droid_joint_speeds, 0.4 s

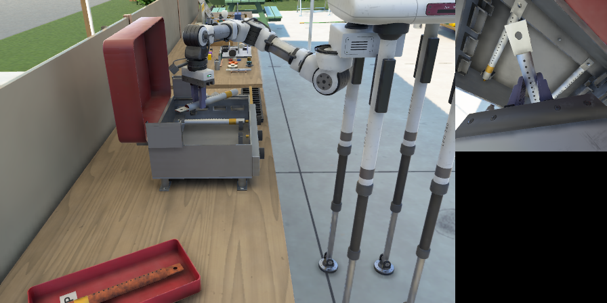R joints 37 111 -80 100 -68 95 18, 706 138 224, 1 1 -100, 74 -68 0, 23. Torso joints 583. Base. Camera 553 1380 674, 4 -89 -45, -100 -3 -3

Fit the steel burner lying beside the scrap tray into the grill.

[0.06, 0.02, -0.12, -0.04, -0.02, -0.08, 0.89, 1.00, 0.001, 0.000, 0.000, 0.000]
